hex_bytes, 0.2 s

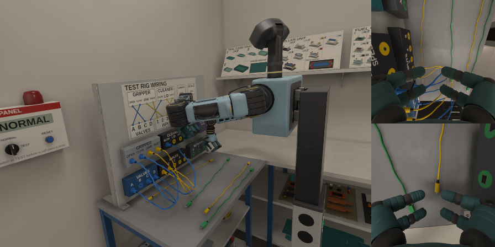R 138 525 1311, 0 100 0, -71 0 70, 24, tips 19 -20 109, 19 20 109, -19 20 109, -19 -20 109. L -8 343 1090, 0 100 0, 80 0 -60, 24, tips 19 20 109, 19 -20 109, -19 -20 109, -19 20 109. Base. Camera 602, -2 23 97, 100 8 0

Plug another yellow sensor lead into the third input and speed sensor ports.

83A8108E27E97F7855C81800800800800800800800800800800800800800800800800800800C95800800800800800800800800800800800800800800800
